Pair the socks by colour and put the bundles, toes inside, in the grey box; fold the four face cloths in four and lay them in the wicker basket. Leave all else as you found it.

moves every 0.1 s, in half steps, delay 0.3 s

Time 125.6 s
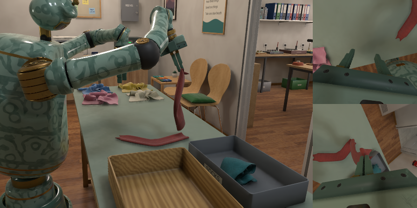C516 R526541534541591495591459501003e490518470 L459564584500600500479501402060e411518637

hold
hold
hold
hold
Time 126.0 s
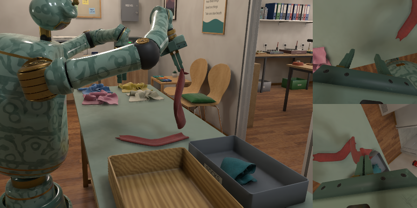C516 R526541534541591495591459501003e490518470 L459564584500600500479501402060e410518637

hold
hold
hold
hold
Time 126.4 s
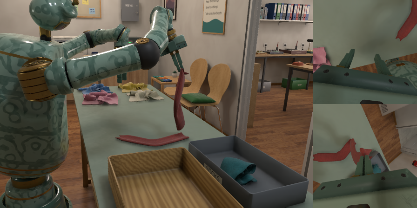C516 R526541534541591495591459501003e490518470 L459564584500600500479501402060e411518637

hold
hold
hold
hold
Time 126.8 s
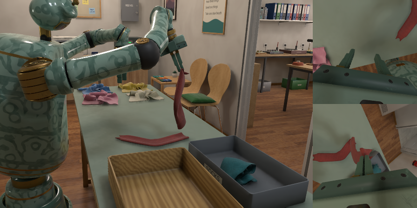C516 R526541534541591495591459501003e490518470 L459564584500600500479501402060e411518637

hold
hold
hold
hold
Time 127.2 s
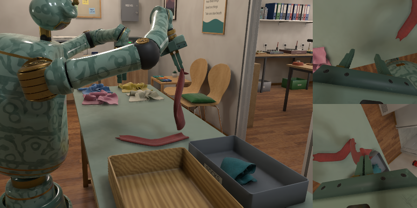C516 R526541534541591495591459501003e490518470 L459564584500600500479501402060e411518637

hold
hold
hold
hold
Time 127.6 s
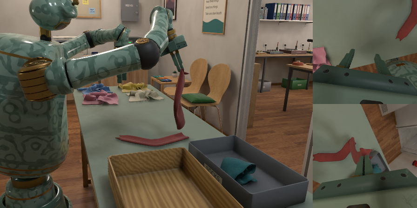C516 R526541534541591495591459501003e490518470 L459564584500600500479501402060e411518637

hold
hold
hold
hold
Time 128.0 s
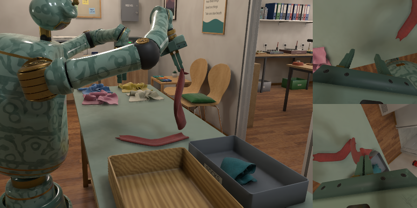C516 R526541534541591495591459501003e490518470 L459564584500600500479501402060e411518637

hold
hold
hold
hold
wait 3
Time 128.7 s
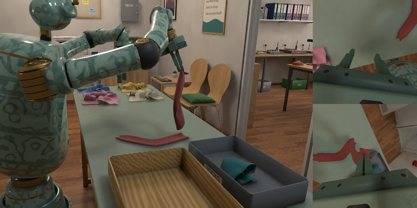C516 R526541534541591495591459501003e490518470 L459564584500600500479501402060e411518637

hold
hold
hold
R520500498500492498500
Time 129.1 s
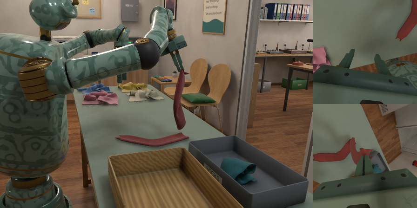C516 R526541534541591495591459501003e490518470 L459564584500600500479501402060e411518637

R542502495500482498500
R547506490500480498500
R543504491500480496500
R535504492501480494500
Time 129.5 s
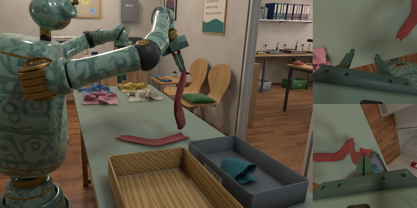C516 R530542534541591498591459507003e491522471 L459564584500600500479501402060e410518637

R527506493502480496500
R519508494500480496500
R514510496500480496500
R506510497500484496500
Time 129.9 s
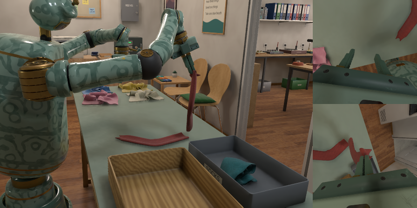C516 R538543532543590504588458521003e492528470 L459564584500600500479501402060e410518637

R498510498500492498500
R488512497
R481516496500504500500
R475520495
